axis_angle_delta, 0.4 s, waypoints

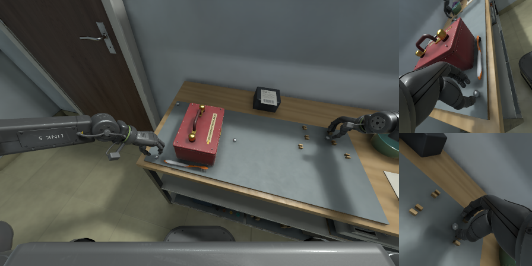R 509 -580 816, -1 0 -100, 96 -26 -1, 27, tips 13 20 104, 19 59 106, 5 59 105, -9 34 56, -18 33 50. L 414 177 816, 0 1 -100, -32 95 0, 27, tips 12 -19 104, 20 -59 105, 5 -59 105, -8 -34 55, -18 -33 50. Base. Head 0 52. Camera 128 -1 1307, 61 0 -79, 0 -100 0

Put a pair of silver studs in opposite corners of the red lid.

right position: 0.0 0.0 -3.2; rotation: -0.24 -0.51 0.82 0.2; gripper: 2.7; thumb: 0.0 0.0 0.0; index: 0.0 -0.1 -0.1; middle: 0.0 0.1 0.0; ring: 0.0 -0.1 -0.1; little: 0.0 0.0 0.0
left position: 0.0 0.1 -3.1; rotation: -0.88 0.47 -0.04 0.6; thumb: 0.0 0.0 0.0; index: 0.0 0.0 0.0; middle: 0.0 0.0 -0.1; ring: 0.0 0.0 -0.1; little: 0.0 0.0 -0.1
base: 0.0 0.0 0.0
